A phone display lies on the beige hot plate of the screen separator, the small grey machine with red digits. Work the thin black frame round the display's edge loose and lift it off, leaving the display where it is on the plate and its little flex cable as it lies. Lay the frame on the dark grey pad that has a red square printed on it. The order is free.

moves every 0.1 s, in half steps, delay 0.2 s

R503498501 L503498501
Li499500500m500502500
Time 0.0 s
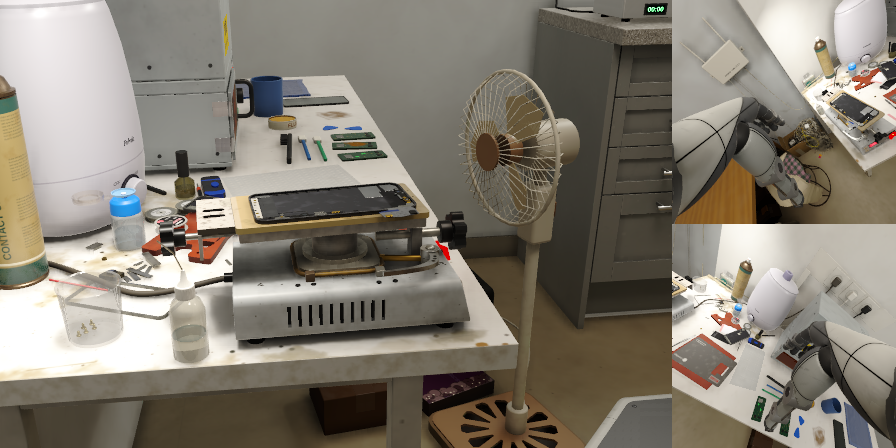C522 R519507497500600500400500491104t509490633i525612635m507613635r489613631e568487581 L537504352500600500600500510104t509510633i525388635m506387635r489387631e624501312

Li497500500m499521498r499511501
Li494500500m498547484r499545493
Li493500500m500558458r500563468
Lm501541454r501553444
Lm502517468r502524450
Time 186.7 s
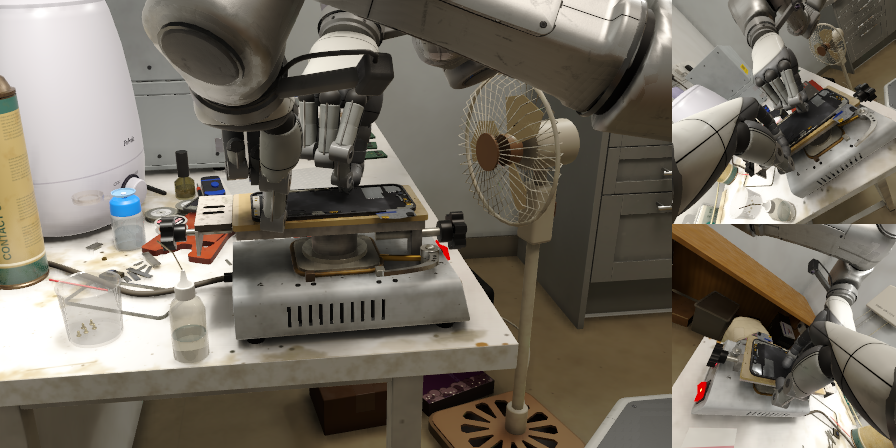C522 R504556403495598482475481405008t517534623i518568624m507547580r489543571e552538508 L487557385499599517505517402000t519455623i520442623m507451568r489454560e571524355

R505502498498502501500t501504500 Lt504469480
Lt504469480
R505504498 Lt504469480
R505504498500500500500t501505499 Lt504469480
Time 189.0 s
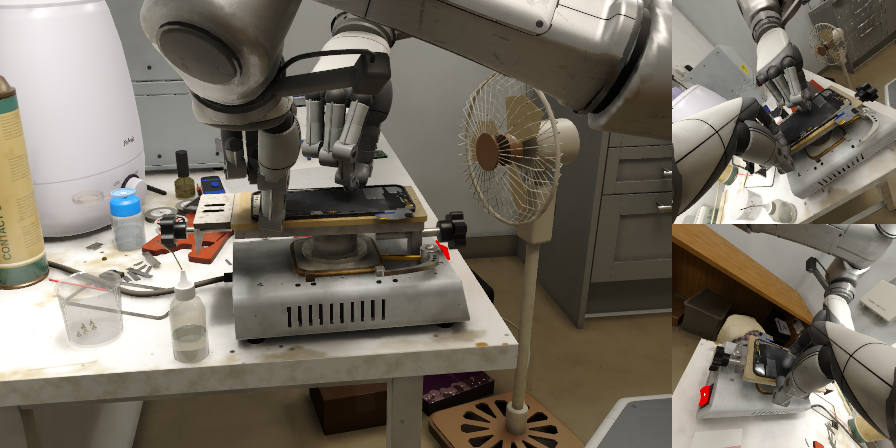C522 R505556403494598482469481407006t517535623i518568624m507547580r489543571e545514519 L487557386499599517505517402000t519455623i520442623m507451568r489454560e571524355

Lt504469480
R509500496500502500500 Lt504469480
R506498495 Lt504469480
Lt504469480
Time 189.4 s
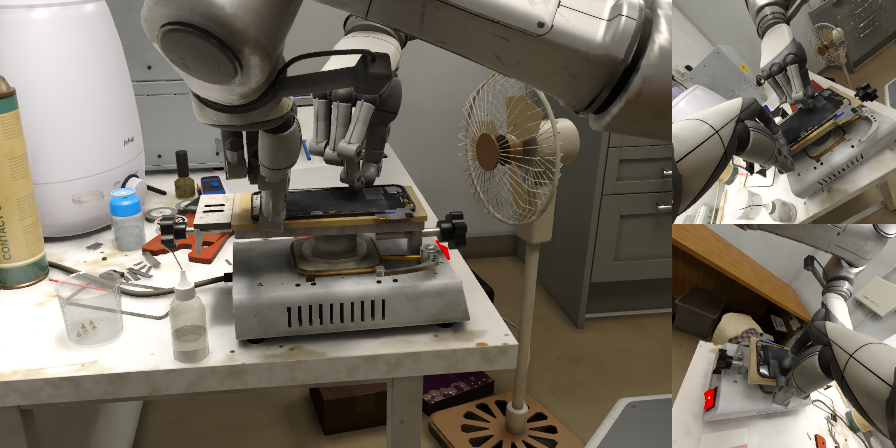C522 R506556403492598482464480409006t517535622i518568624m507547580r489543571e545516520 L487557386499599517505517402000t519455623i520442623m507451568r489454560e571524355

R509500496498502501500 Lt504469480
R512500497498506501500 Lt504469480
R516500497500508500500 Lt504469480
R517498499500510500500 Lt504469480
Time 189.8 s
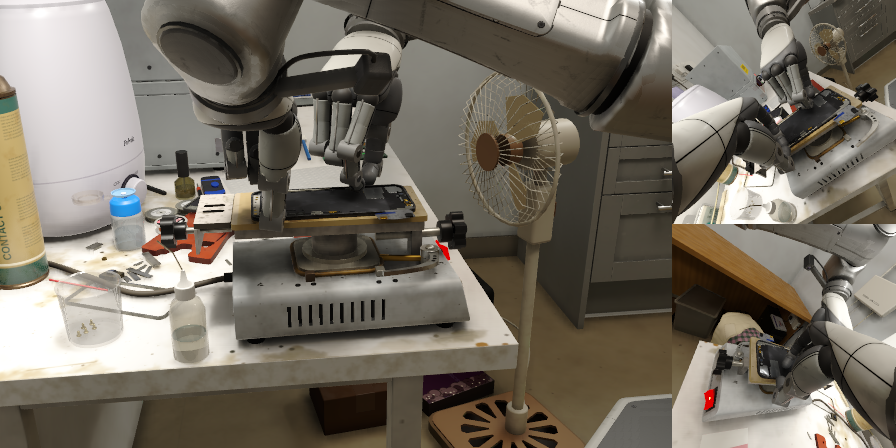C522 R507556403492598482463481409006t517535622i518568624m507547580r489543571e545516520 L487557386499599517505517402000t519455623i520442623m507451568r489454560e571524355

R517498499500510500500 Lt504469480
R517500499500510500500t501505498 Lt504469480
R514498498498508501500 Lt504469480
Lt503469480
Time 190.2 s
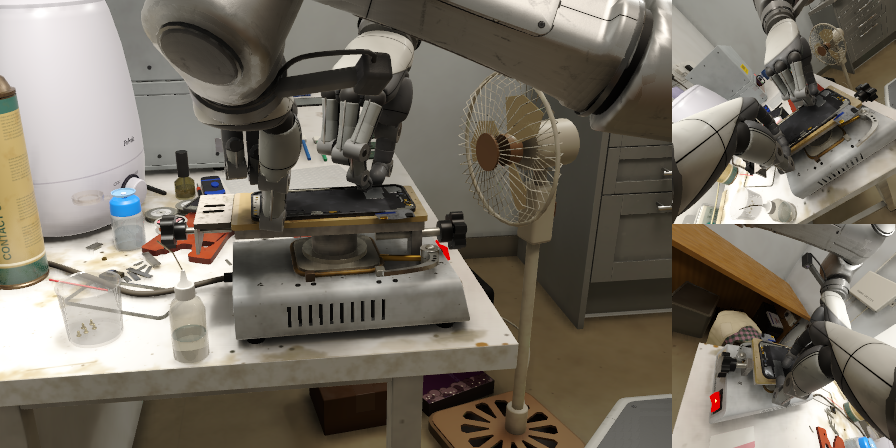C522 R509556404491598483457481412006t517535622i518568624m507547580r489543571e546518521 L487557385499599517505517402000t519455623i520442623m507451568r489454560e571524355

Lt503469480
Lt503469480
Lt503469480
R503498497 Lt503469480
R501498497 Lt503469480
R497500497500500500500 Lt503469480
